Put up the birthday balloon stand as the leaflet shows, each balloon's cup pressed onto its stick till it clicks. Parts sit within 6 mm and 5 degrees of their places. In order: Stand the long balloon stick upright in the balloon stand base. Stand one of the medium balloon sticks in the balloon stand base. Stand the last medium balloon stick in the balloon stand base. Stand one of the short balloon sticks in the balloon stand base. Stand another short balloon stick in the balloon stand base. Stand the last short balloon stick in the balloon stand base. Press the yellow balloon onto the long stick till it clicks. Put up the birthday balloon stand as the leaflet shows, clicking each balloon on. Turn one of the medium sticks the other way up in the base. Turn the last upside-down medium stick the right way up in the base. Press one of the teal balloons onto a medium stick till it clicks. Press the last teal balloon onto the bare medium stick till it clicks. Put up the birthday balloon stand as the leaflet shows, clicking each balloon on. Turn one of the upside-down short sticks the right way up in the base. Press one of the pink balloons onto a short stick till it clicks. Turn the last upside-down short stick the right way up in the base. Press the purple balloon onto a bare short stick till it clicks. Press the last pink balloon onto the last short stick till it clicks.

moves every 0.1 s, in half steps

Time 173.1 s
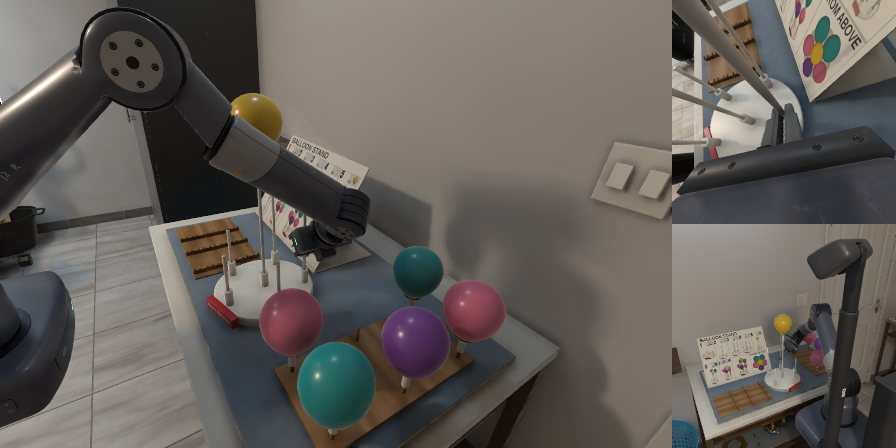C526 R485595409464571561586500551006e443501354

R498502500
R498506500
R498510498
R498510498
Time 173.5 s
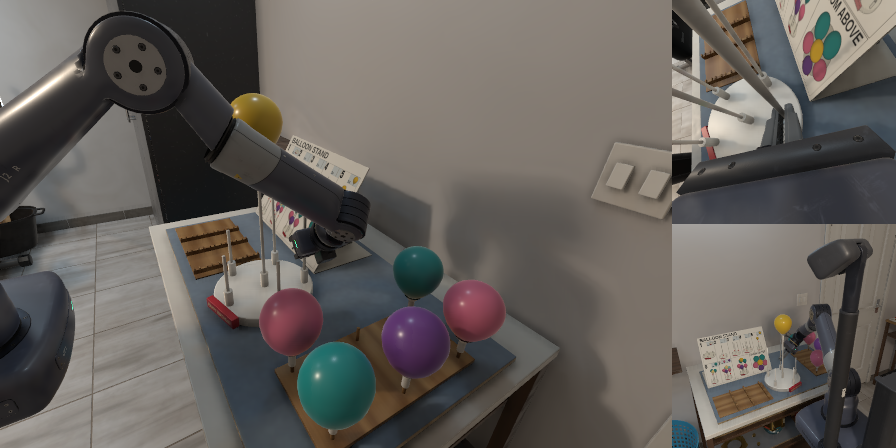C526 R485597408464571561586500551006e443501354

R498508498
R498510498
R498510498
R498510498
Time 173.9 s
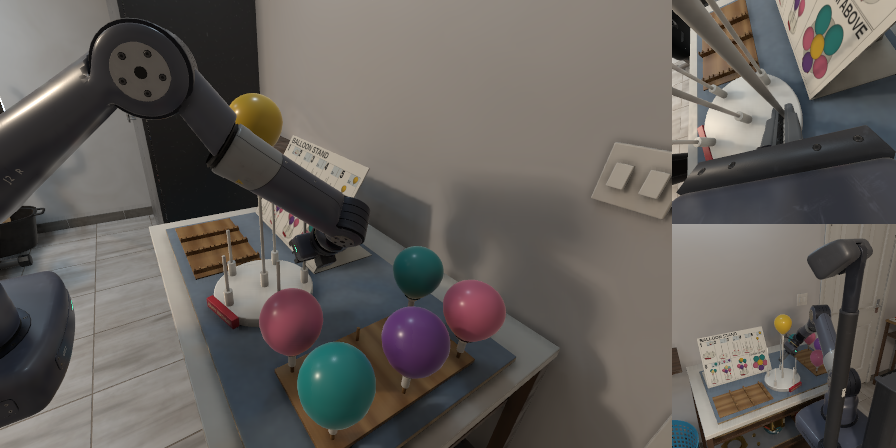C526 R485599408464571561586500551006e444503354

R498510500
R498510500
R498510498
R498510498
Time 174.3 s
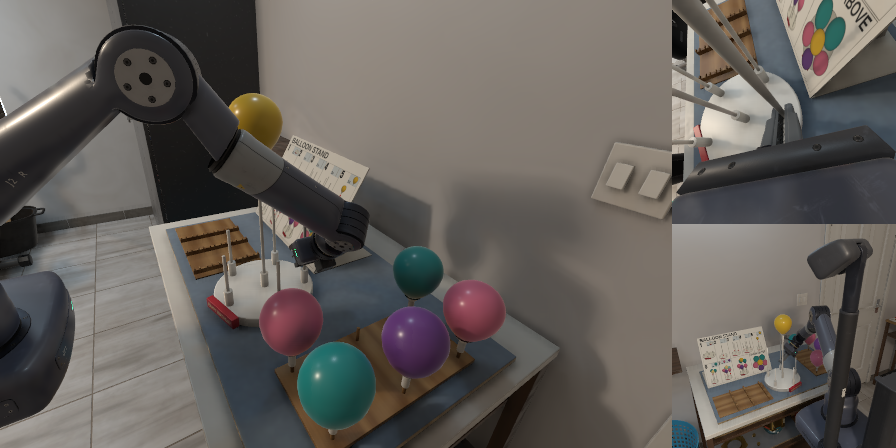C526 R485601408464571561586500551006e445504354

R498510498
R498510500
hold
hold
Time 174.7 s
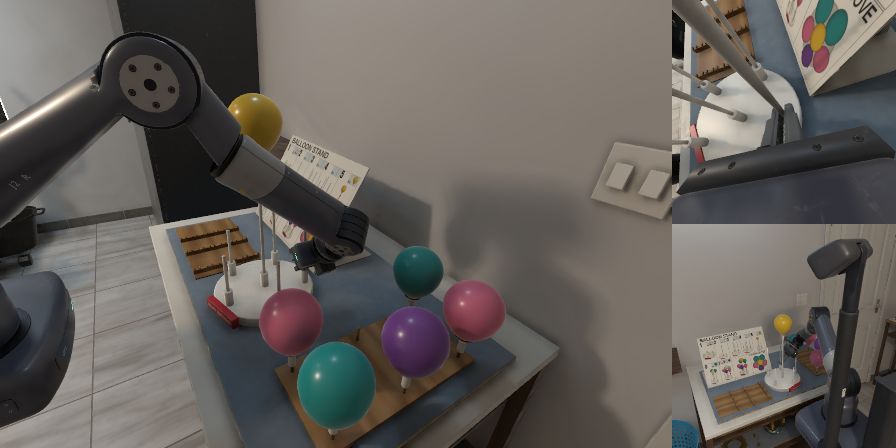C526 R485604408464571561586500551006e446506355

hold
R498498498502500500520
hold
hold
hold
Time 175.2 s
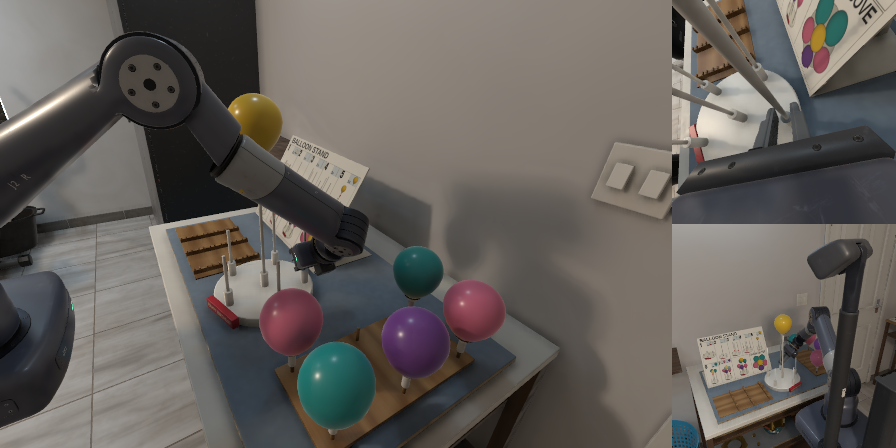C526 R485604408464570561586500551020e446505355

R498500498
hold
R501494496
R509480484
